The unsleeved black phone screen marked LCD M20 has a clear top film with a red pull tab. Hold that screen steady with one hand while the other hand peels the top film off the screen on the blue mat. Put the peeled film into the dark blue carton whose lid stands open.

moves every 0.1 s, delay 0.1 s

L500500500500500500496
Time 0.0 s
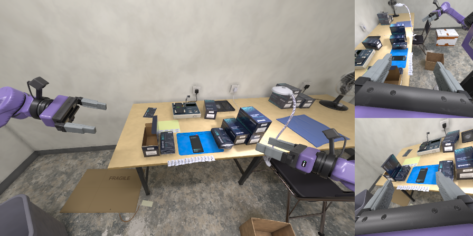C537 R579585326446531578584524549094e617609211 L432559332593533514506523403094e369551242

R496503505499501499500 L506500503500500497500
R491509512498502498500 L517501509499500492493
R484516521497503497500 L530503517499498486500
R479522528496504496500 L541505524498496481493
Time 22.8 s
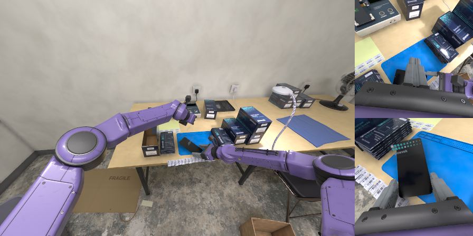C537 R529656374437556554565500576071e609578292 L520606390543571556580500440000e440558298

R501497505500518500500 L480451503500489500500
R501498505500520500500 L475450504500488500500
R501499505500520500500 L470449505500489499500
R503500505500520500500e489491509 L466449505499490498500
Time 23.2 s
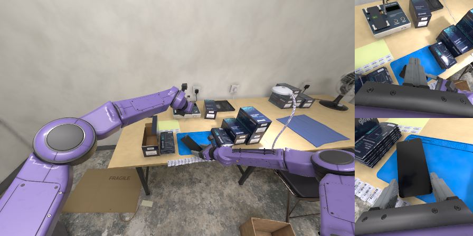C537 R529655375449556565579500562071e607575294 L513590391535571561587500451000e439548294

R503500505501520500500e485492512 L462450506498492496500
R502500504501521500500e483493513 L458452506497493494500
R502499504500521500500e484496512 L454457507496493492500
R502500503500521500500e483498512 L450463507496492492500
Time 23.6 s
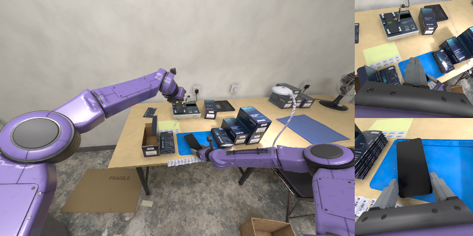C537 R530655377465556576591500542071e603572297 L501573393533570563591494459000e434541291

R503500503500521500500 L445471507497489492500
R504501502500520499500 L442478506497486493500
R503502502500517499500 L439484504498483494500
R502503501500513500519 L439489503499482494500
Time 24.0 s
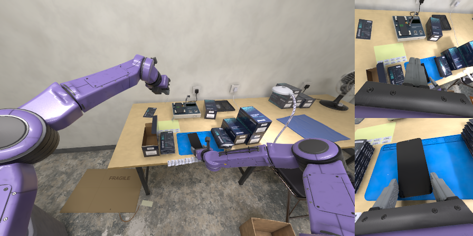C537 R531655378486556582599500517071e596571302 L480563395530570565595483474000e422538287

R501503501500508500500 L440494501499484496500
R501500500 L443500500499488497500
R501491498499500500500 L449512499
R502480496 L456524498
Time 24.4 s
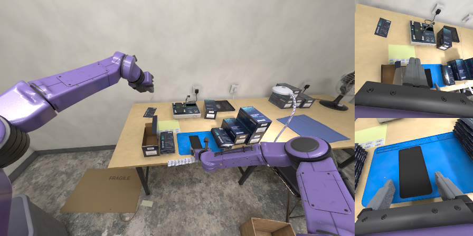C537 R531656378492556582600500510090e593572304 L462562396523569569597479489000e414536284

R505468494498498499500 L467537498500501500500
R508462492497497499500 L478544498500504500500e475514496
R515460491496496499500 L488549498500510500500
R519462491495496500500 L495548497500515500500
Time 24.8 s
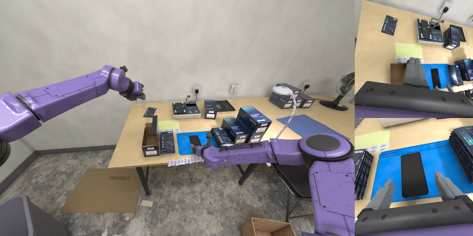C537 R534644376490559580599499513090e600564298 L452576395525569568597479486000e402541282

R516474493 L498535498500513500500
hold
hold
R501499500
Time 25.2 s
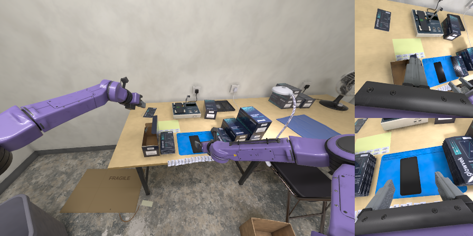C537 R538638374488561578599500515090e605560293 L451584395532569565595479475000e399546282

hold
hold
R513492497499499499500 L500517500
R525486494497498499500 L501533500500501500500
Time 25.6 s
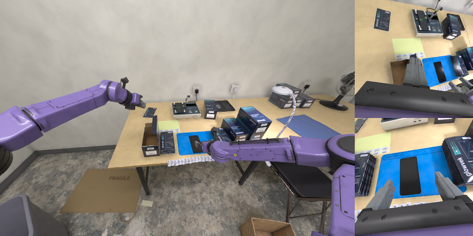C537 R538637374488561578599500515090e605560293 L451584395533569565594479475000e398547282

R530485494497497499500 L501546500500502500500
R525489495497497500500 L501547501500504500500
R515495497 L501545503500508500500
R507498499 L501541504500512500500
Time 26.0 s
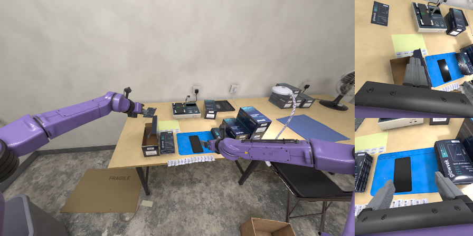C537 R547633372486564576598500518090e611558286 L451599395534569563594479472000e397552284

L503534505500517500500
L504528505500520500500
L507522504501523501500
L508520503502523501500
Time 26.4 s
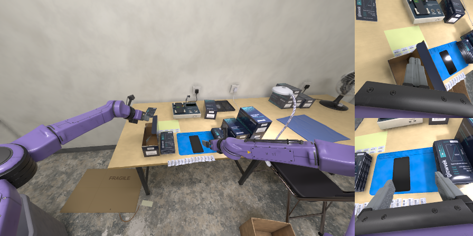C537 R548633372486564575598500519090e613558284 L452610396546570555587479455000e397562287

L509518502503523502500
L510517501504523503500
L510515501506522505500
L509515500508521507500
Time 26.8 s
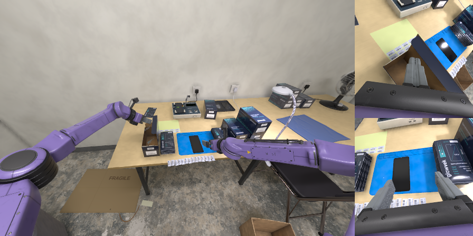C537 R548633372486564575598500519090e613558284 L455616397557569544572483433000e402571292

L508515499509519508500
L507514499511518509500
L507515499512518508500
L506516499513517508500
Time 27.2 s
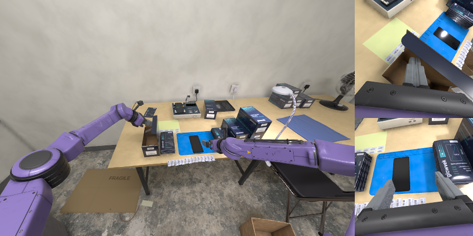C537 R548633372486564575598500519090e613558284 L458621397560570538556497417000e406575294

L505518498514517508500
L504518499515517507500
L503519498515517506500
L502519499514516505500
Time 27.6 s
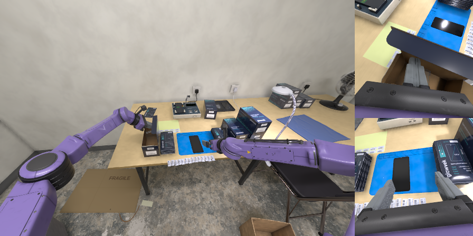C537 R548633372486564575598500519090e613558284 L460627397561570537537516409000e407579295

L501514499510511504500
hold
hold
L500500500501500500500
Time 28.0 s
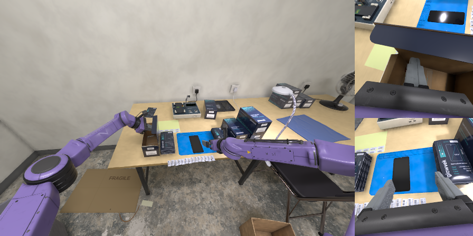C537 R548633372486564575598500519090e613558284 L460631396563568537525527407000e408582295

hold
hold
hold
hold
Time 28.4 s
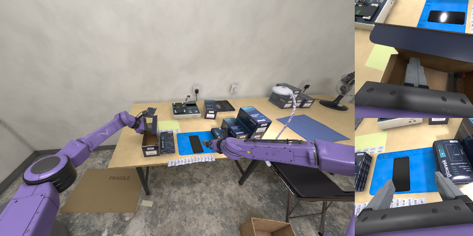C537 R548633372486564575598500519090e613558284 L460632396563568538525528407000e407582295

hold
hold
L494492495500500500528
L487483490500500500534
L479474485
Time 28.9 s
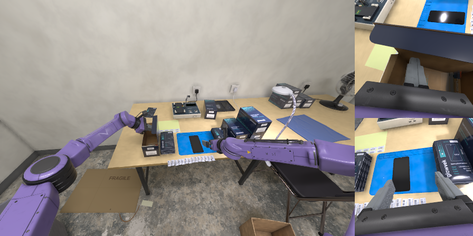C537 R548633372486564575598500519090e613558284 L460631396563568538525528407006e407582294

L474469482500500500516
L472465480
L471464479499500500525
L471464479
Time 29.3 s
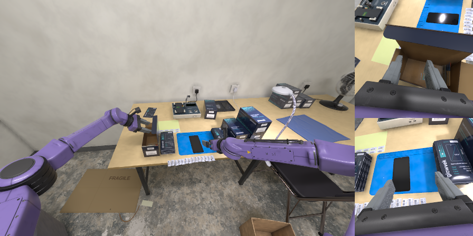C537 R548633372486564575598500519090e613558284 L452621391563568538526528408050e396577289

L471464479499501500514
L471464479
L472465480
L476470483
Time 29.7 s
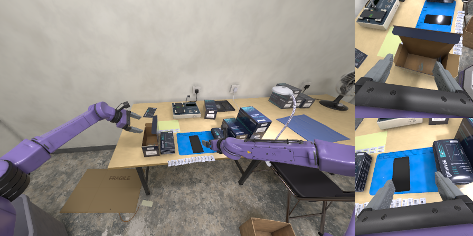C537 R548633372486564575598500519090e613558284 L442609384563568538526528407090e387571282

L482477487
L489486492
hold
hold
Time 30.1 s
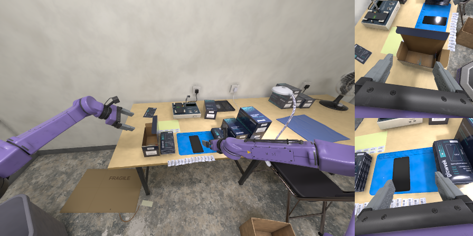C537 R548633372486564575598500519090e613558284 L436601379563568537525528407090e383568277

hold
hold
hold
hold
